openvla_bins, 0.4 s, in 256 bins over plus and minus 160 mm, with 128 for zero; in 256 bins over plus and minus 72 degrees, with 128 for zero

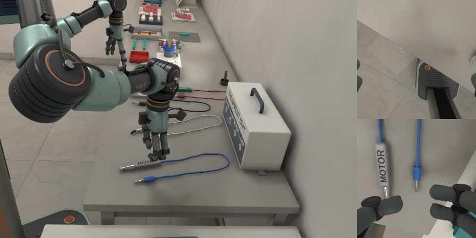R -74 94 885, -14 86 50, 42 51 -75, 28, tips 0 -23 130, 12 22 131, -12 22 131. L -269 -268 1390, -8 85 52, 55 48 -68, 126, tips 0 75 145, 12 -74 147, -12 -74 147. Base. Camera 655, 8 -85 -53

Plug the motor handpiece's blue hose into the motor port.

127 137 132 128 128 128 56 128 128 128 128 128 128 128 128 128 127 128 127 128 128 128 255 128 128 128 128 128 128 128 128 128 128 128 128
